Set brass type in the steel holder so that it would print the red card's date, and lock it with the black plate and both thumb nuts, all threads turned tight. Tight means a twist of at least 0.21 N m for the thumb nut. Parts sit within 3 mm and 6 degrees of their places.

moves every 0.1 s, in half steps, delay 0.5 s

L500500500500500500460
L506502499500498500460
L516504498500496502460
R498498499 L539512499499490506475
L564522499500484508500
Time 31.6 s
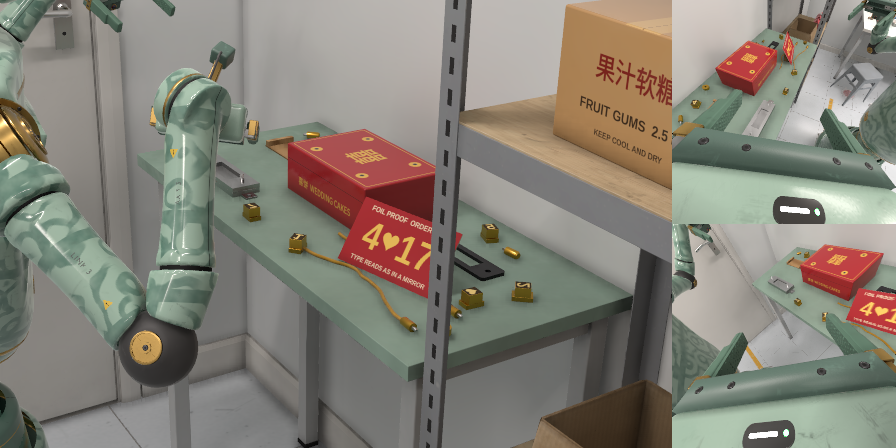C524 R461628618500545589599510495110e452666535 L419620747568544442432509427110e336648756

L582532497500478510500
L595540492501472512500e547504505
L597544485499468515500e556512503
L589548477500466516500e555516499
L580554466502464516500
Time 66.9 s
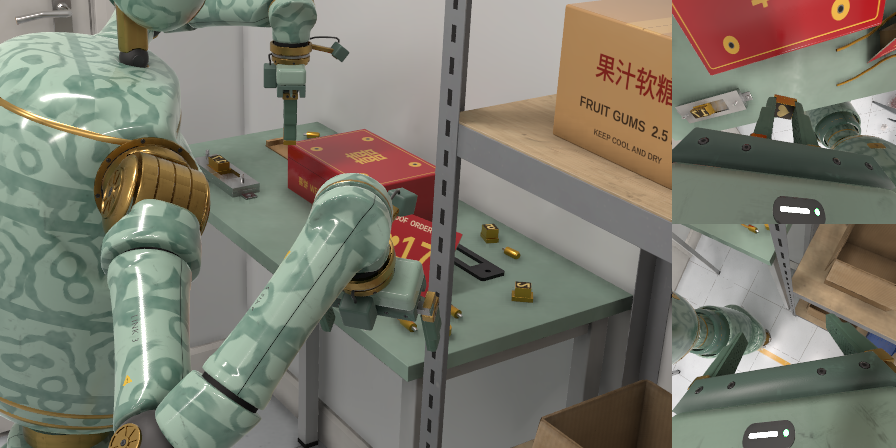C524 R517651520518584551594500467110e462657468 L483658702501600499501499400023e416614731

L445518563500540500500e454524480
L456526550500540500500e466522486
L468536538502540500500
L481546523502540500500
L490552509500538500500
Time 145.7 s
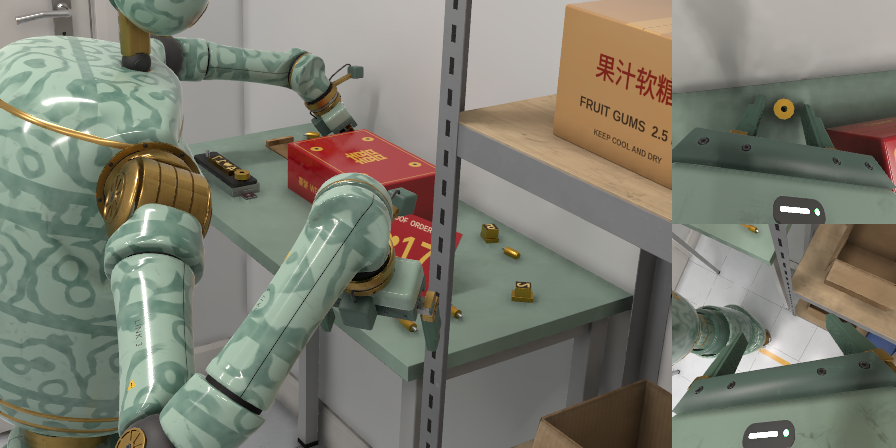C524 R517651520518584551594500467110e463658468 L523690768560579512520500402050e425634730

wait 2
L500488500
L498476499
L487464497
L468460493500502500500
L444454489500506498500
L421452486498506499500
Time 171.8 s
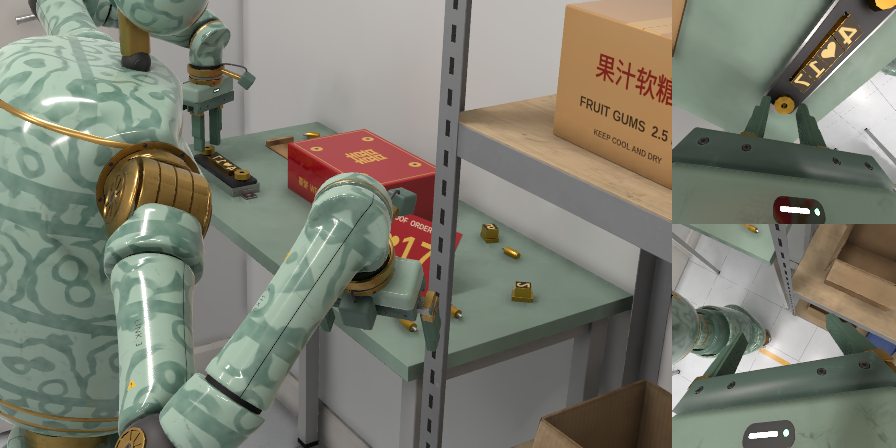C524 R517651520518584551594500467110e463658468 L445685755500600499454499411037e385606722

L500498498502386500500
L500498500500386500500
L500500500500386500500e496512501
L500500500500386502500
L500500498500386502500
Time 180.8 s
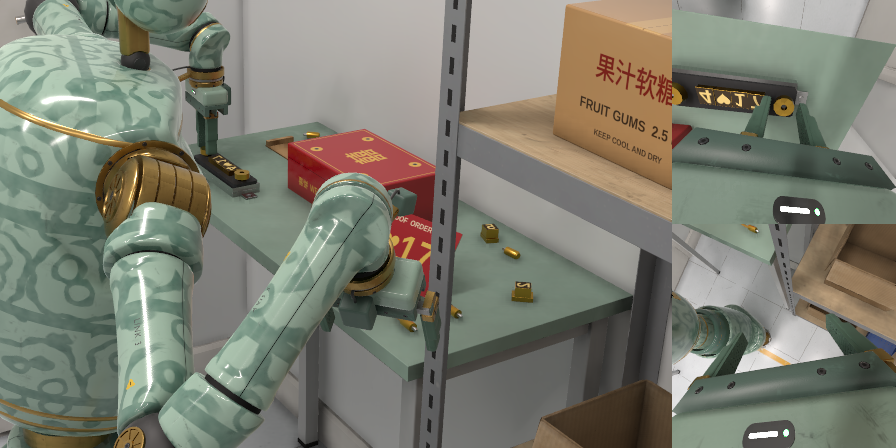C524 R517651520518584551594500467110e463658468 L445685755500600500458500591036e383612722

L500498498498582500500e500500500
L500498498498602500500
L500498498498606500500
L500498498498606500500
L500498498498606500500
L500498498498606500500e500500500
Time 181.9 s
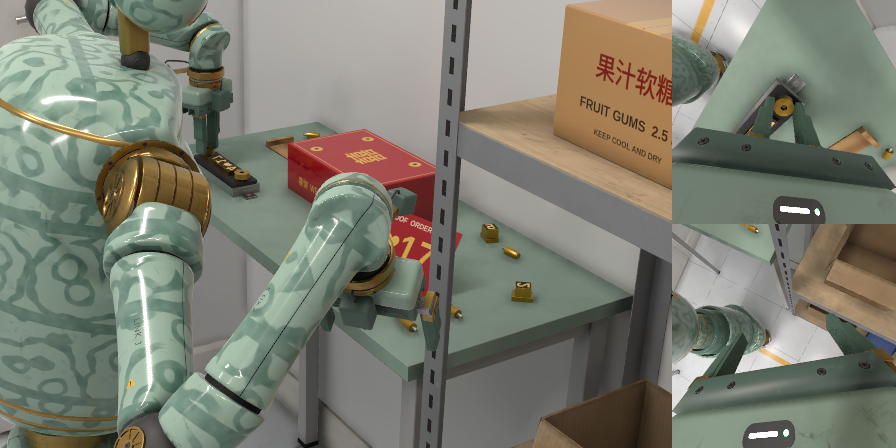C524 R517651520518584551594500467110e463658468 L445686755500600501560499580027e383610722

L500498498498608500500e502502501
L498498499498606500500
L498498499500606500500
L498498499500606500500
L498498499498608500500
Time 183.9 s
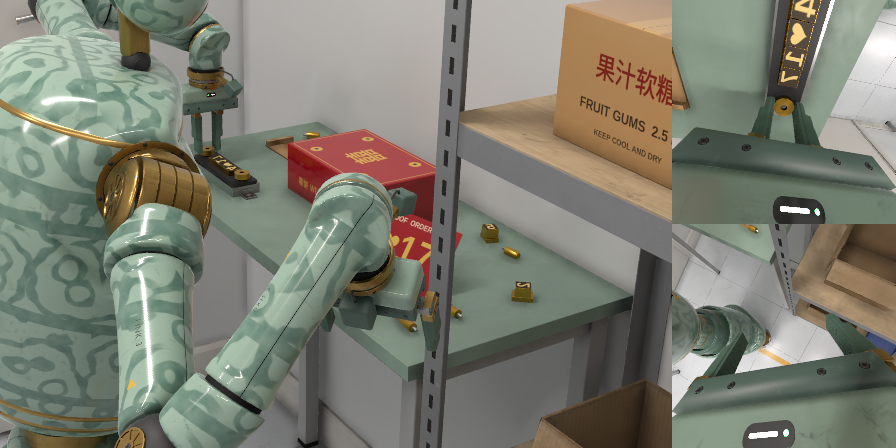C524 R517651520518584551594500467110e463658468 L445686755501600500412501452027e384606722

hold
hold
hold
hold
L499496496
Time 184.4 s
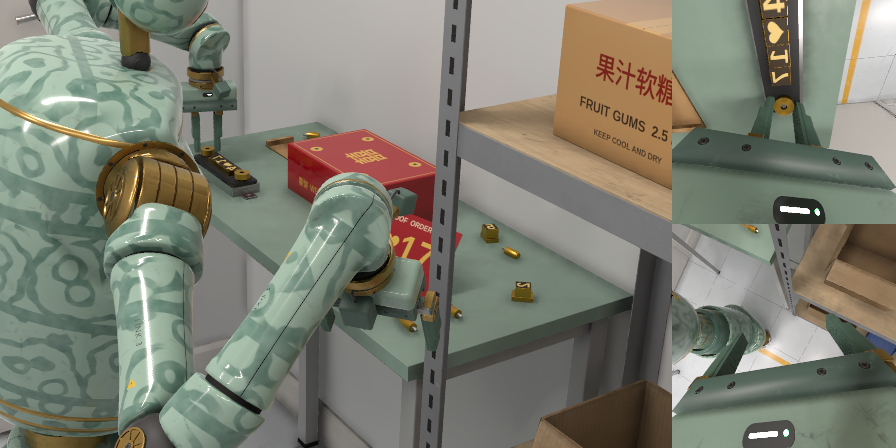C524 R517651520518584551594500467110e463658468 L445686755500600500402500478027e385606722

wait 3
L499496496498536500500
L499496496498566500500
L498496499498552500500
L498496500500520500500
hold
hold
L500498500500538500500
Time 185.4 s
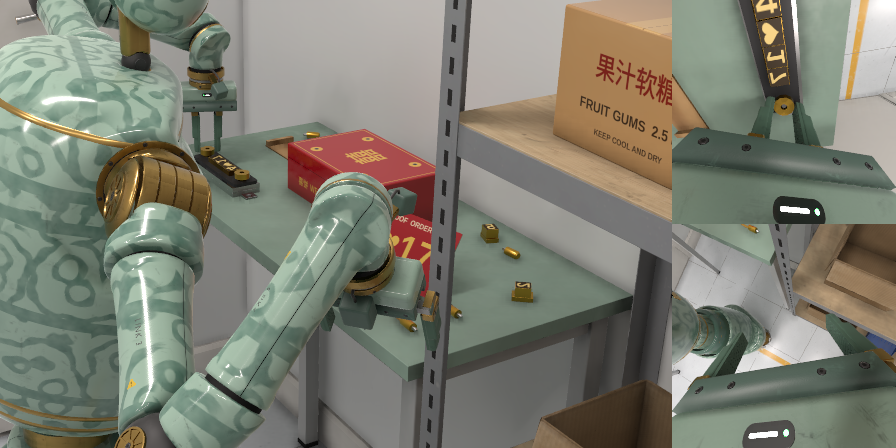C524 R517651520518584551594500467110e463658468 L445686755500600500400500491027e385605722

L500498500500570500500
L500498500500558500500
Le498504500
L498498499
hold
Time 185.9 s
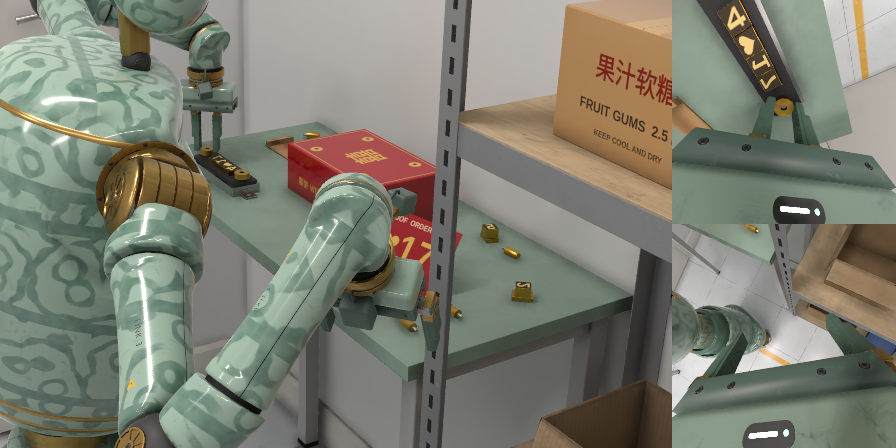C524 R517651520518584551594500467110e463658468 L445686755500600500401500515025e385605722

L500498498500504500511
hold
hold
hold
L498496500
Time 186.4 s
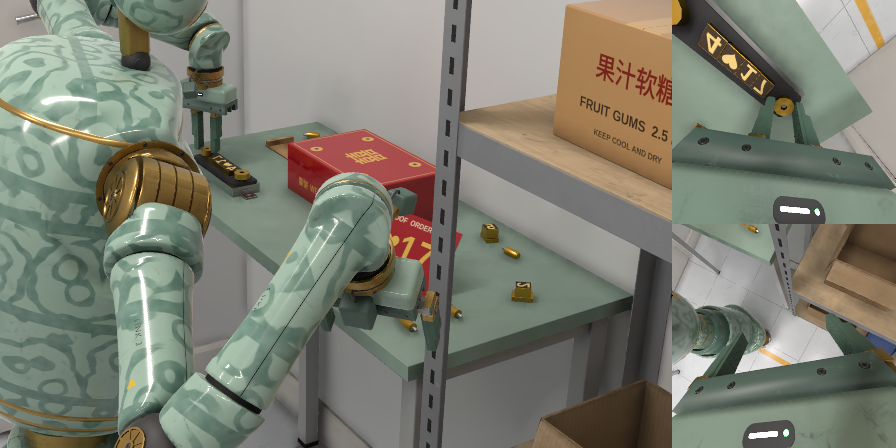C524 R517651520518584551594500467110e463658468 L445686755500600500411500546026e385605722

L500484500
L500474500500498500523
L500472498499492502500
L500474498498486500500
L499480496498474500500
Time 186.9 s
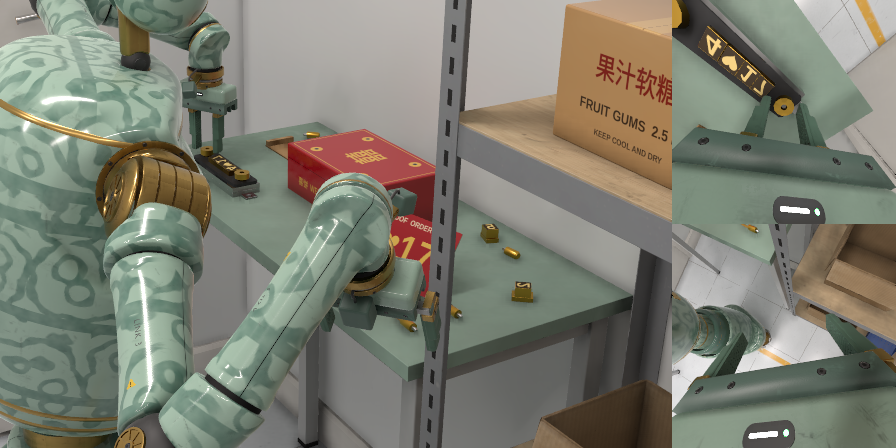C524 R517651520518584551594500467110e463658468 L445686755501600500412500548037e385605722

L499484494498466500500
L499486494496462501500
L499488496496460501500
L497490497496460501500e496506499
L497492497496460501500
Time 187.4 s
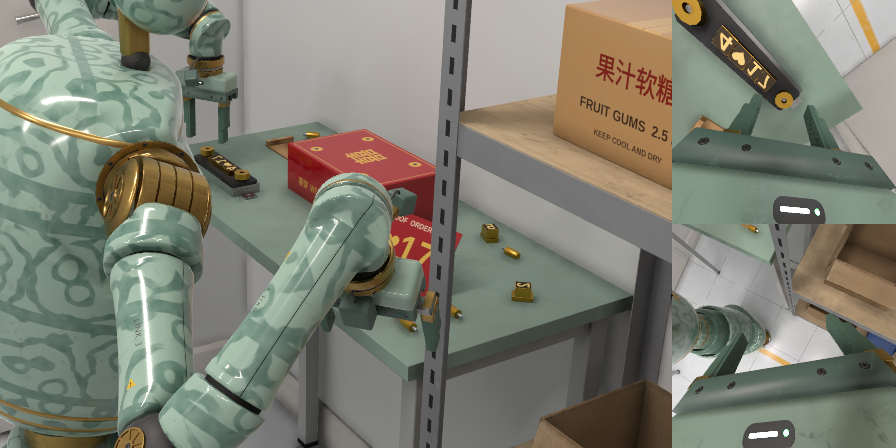C524 R517651520518584551594500467110e463658468 L445680755500600499409500541060e385603721

L499492494496460499500
L499492494498462499500
L499492494498462499500
L497492495496462499500
L497492497496460499500
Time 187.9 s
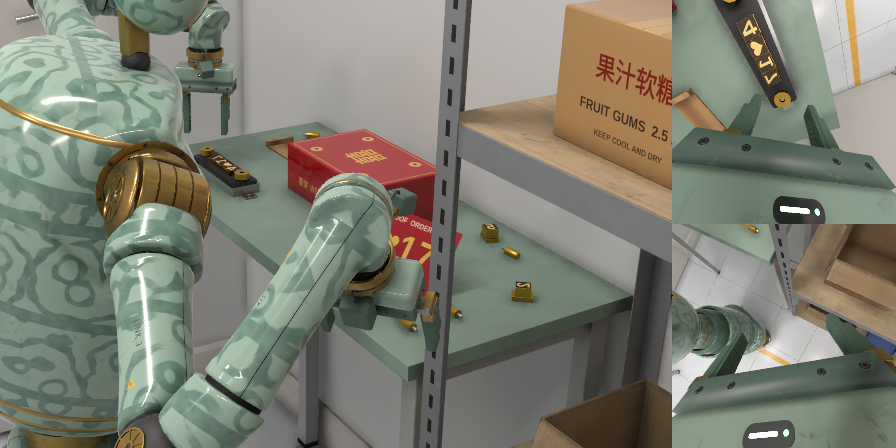C524 R517652520518584551594500467110e463658468 L445677753500600496400500507060e384602720

L499492496498460499500
L499494494498460499500
L499494494498462499500
L499496494498462499500
L497496495498462499500e488504495
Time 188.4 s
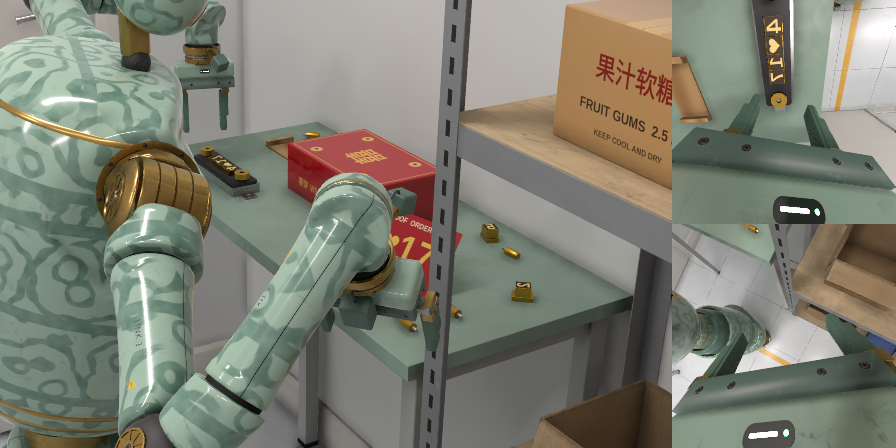C524 R517651520518584551594500467110e463658468 L444675752502600493404500471060e382602720

L497494495497460497500
L499494496497460497500
L499496496497462497500
L499498494497462497500
L497498495499460496500
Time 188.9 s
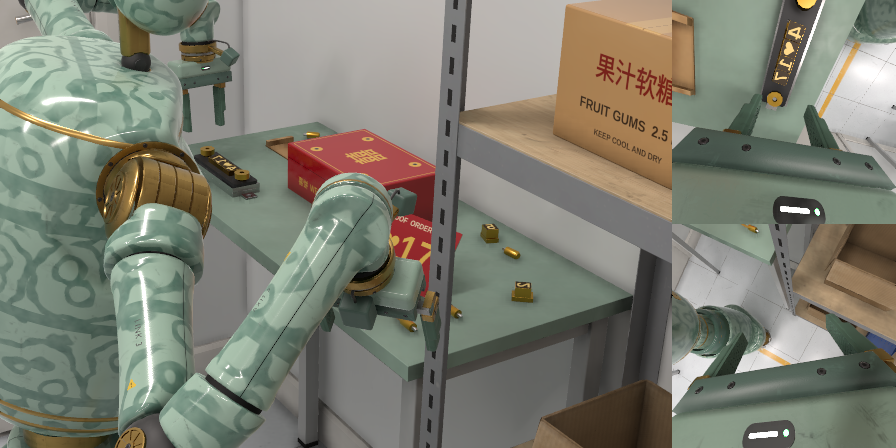C524 R517651520518584551594500467110e463658468 L444673751506599492419500442060e380601718

L497496495500460498500
L499496494500462498500
L499496494499462496500
L499496494499462496500e483504490
L497496495499460496500
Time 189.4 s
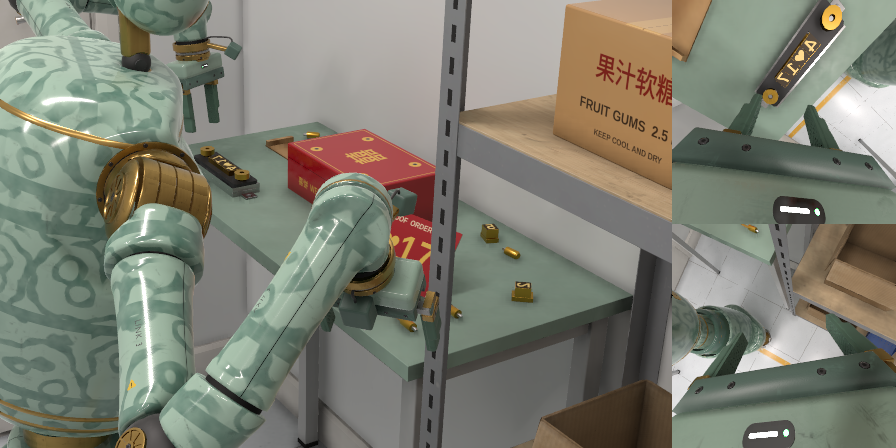C524 R517651520518584551594500467110e463658468 L444672750512599492445500417060e377601716

L497496495499460496500
L499494494499462496500
L499494494501462496500
L497494495501460498500
L497494495501460498500
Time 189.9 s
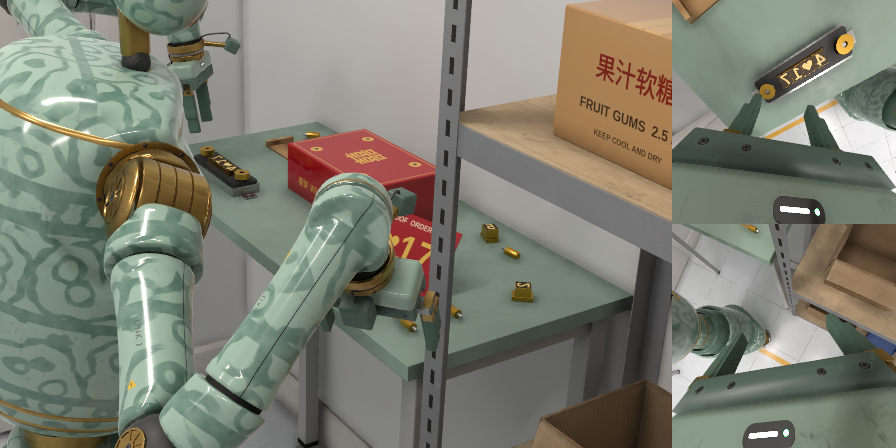C524 R517651520518584551594500467110e463658468 L443672748516599496478500402060e373600713

L499494494501460496500
L499494494501462496500e487502491
L498494492501462496500
L499494494501460498500
L498494492501460498500
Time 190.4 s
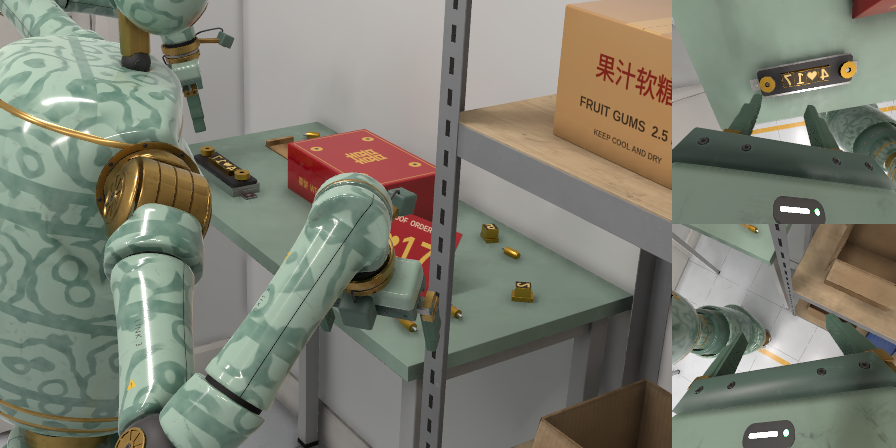C524 R517651520518584551594500467110e463658468 L443670747520598504518500402060e370599710

L499492494501460498500
L497492495503460497500
L496494493503462497500
L498494492503462497500e498502499
L499492494501460498500
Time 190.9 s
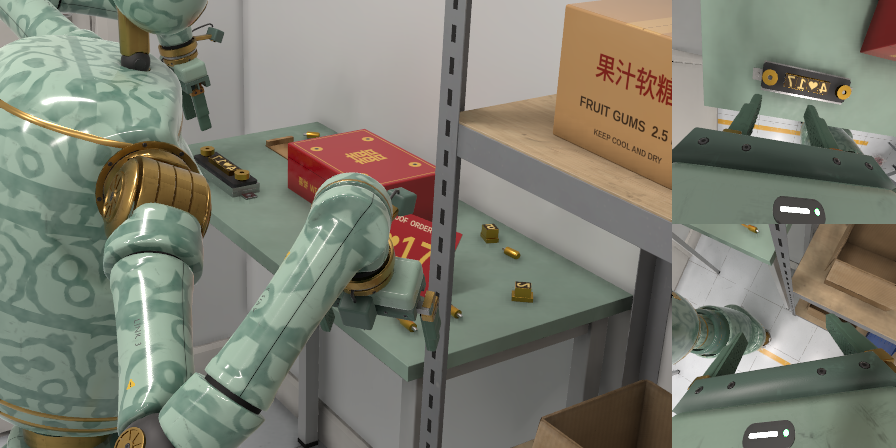C524 R517651520518584551594500467110e463658468 L442669745521597511549500413060e367599708

L499492494501460498500
L498494492504460499500
L498494492504462499500
L499492494504462499500
L499492494504460499500
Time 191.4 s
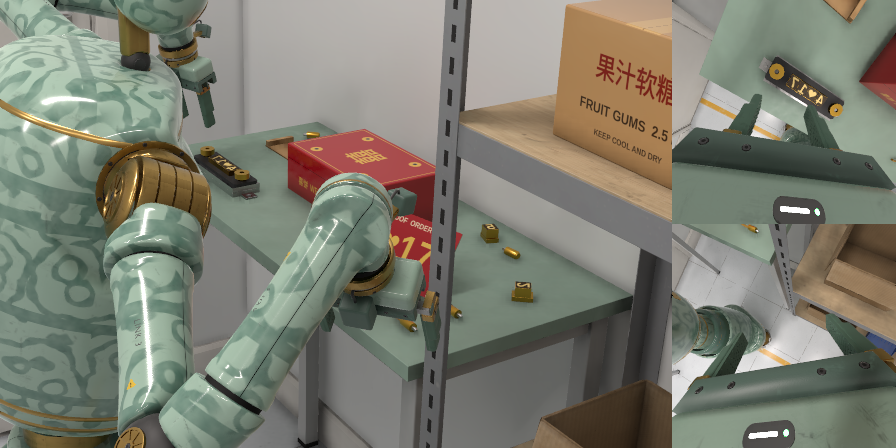C524 R517651520518584551594500467110e463658468 L442667743517596521579500438060e366597706

L499494494504460499500
L498494492502462501500e513504513
L498494492502462501500
L499494494504460501500
L499494494504460501500
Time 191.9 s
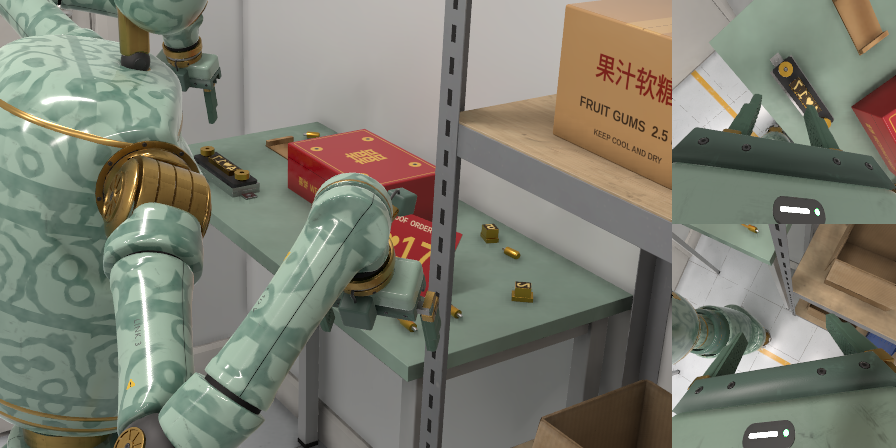C524 R517651520518584551594500467110e463658468 L441665742509595529595500470060e367596707

L499494494504460501500
L499494494504462501500
L499494494504464501500
L499496496502478500500
L500498498500492500500
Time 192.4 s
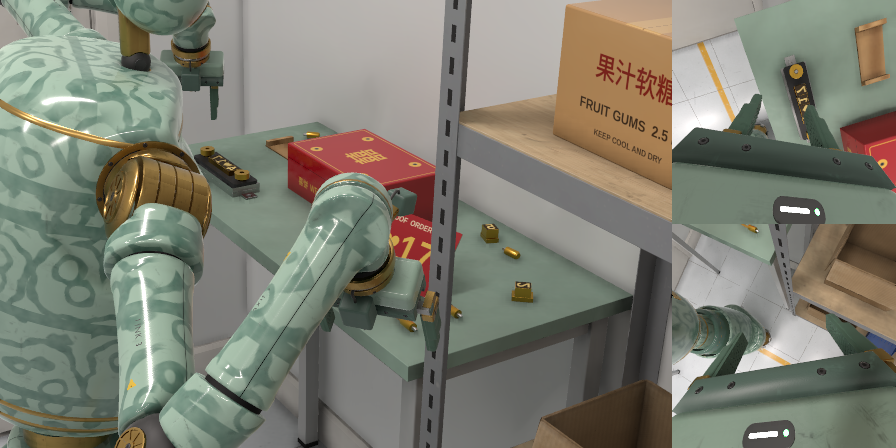C524 R517651520518584551594500467110e463658468 L441664740498594534600500506060e371596710

hold
L498500500
L498500500500498500500
L500496498500484500500
L499494494502468501500
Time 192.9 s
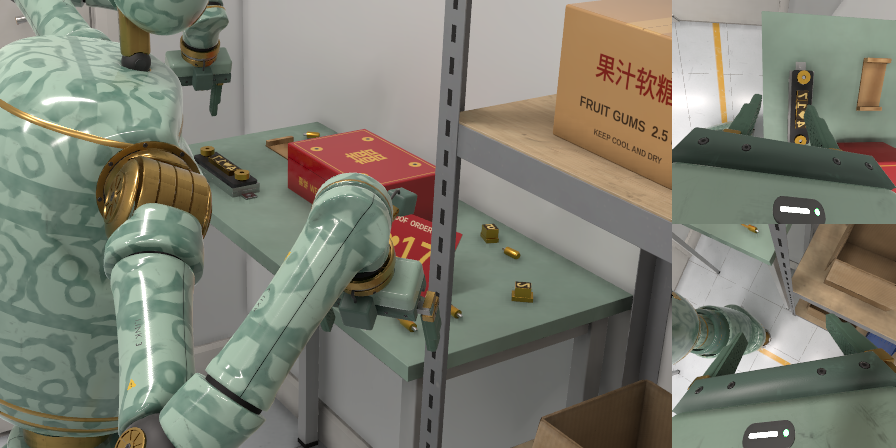C524 R517651520518584551594500467110e463658468 L441663739488593534594500534060e376596714

L499494494505462503500e523510519
L499494494505462503500
L499494494502460501500
L499496494503460503500
L499494494503460503500
L499494494503462503500
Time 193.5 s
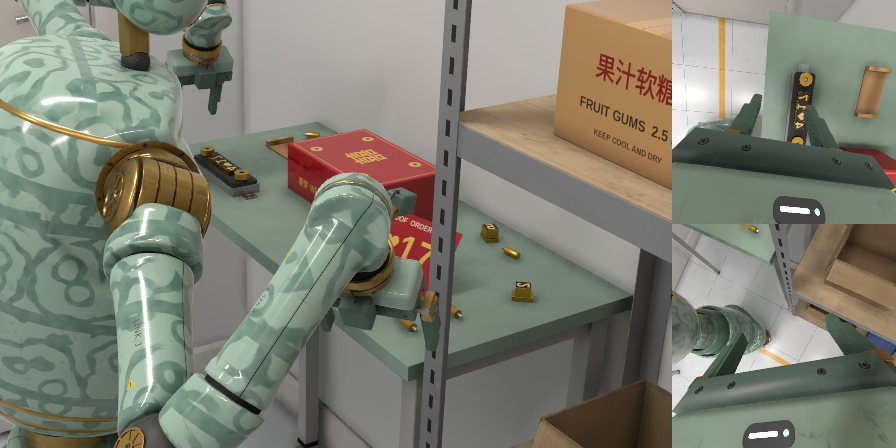C524 R517651520518584551594500467110e463658468 L440662738484593533589500545060e378596715

L499494494503462503500
L499494494503462503500
L499494494501460504500
L499494494501460504500
L499494494501462504500
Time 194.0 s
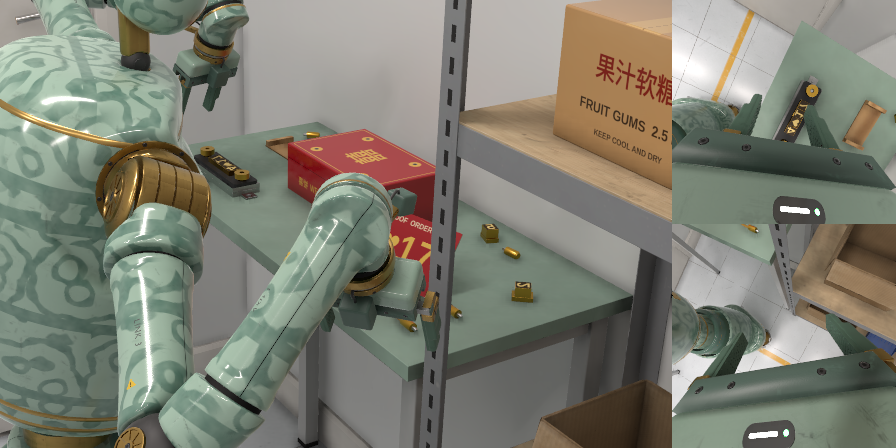C524 R517651520518584551594500467110e463658468 L440661737471592527568500574060e384599719

L499494494501462504500
L499492494501460504500e514498505
L499492494503462503500e513490501
L499494494501462504500e510488500
L499494494501460504500
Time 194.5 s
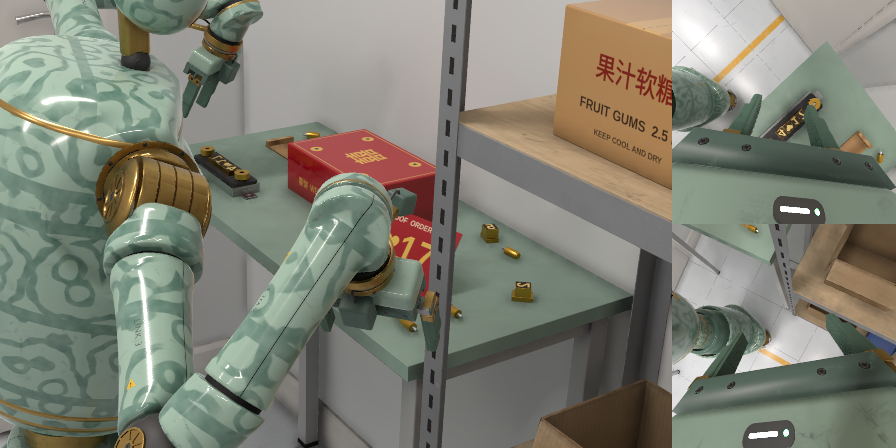C524 R517651520518584551594500467110e463658468 L440659736460590516537500593060e390600722

L499494496501460504500
L499494496500462502500e506494501
L497494497499462502500
L497494497499462504500
L500498498499468502500
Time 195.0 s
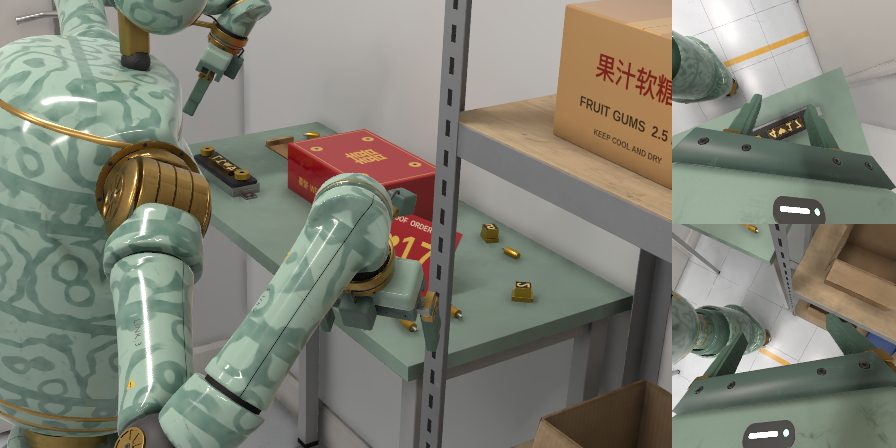C524 R517652520518584551594500467110e463658468 L439658734454589501502500600060e393600723

L500500498499476502500
L500500498500486502500
L500500498500494500500
L500498500
hold
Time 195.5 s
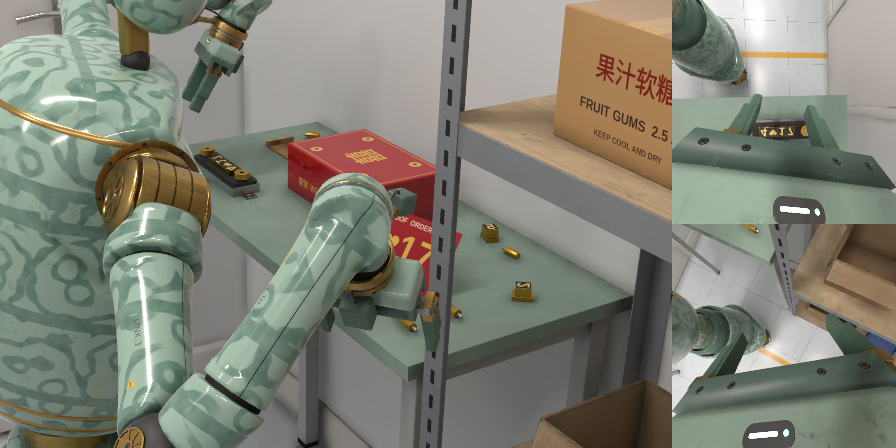C524 R517651520518584551594500467110e463658468 L439656733454587483466500594060e395599724

hold
hold
hold
L499500502
hold
